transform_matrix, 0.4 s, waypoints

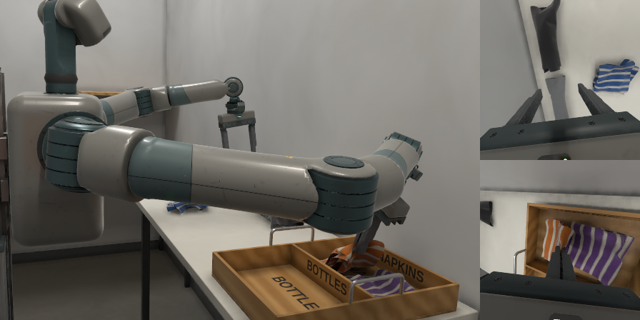R 687 -218 87, -1 39 -92, 1 -92 -39, 3. L 688 489 190, 17 0 -99, -99 0 -17, 93. Base. Camera 10 -1048 445, 40 90 -16, 92 -40 4
right matrix: 1.000 0.006 -0.008 0.687 0.008 -0.919 0.394 -0.218 -0.005 -0.394 -0.919 0.087; gripper: 0.003
left matrix: 0.003 -0.986 0.166 0.688 -1.000 -0.002 0.005 0.489 -0.005 -0.166 -0.986 0.190; gripper: 0.093
base: 0.000 0.000 0.000

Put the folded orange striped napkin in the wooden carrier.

right matrix: 1.000 0.008 -0.004 0.687 0.009 -0.901 0.434 -0.227 0.000 -0.434 -0.901 0.079; gripper: 0.000
left matrix: 0.003 -0.986 0.166 0.688 -1.000 -0.002 0.004 0.489 -0.004 -0.166 -0.986 0.190
base: 0.000 0.000 -0.001
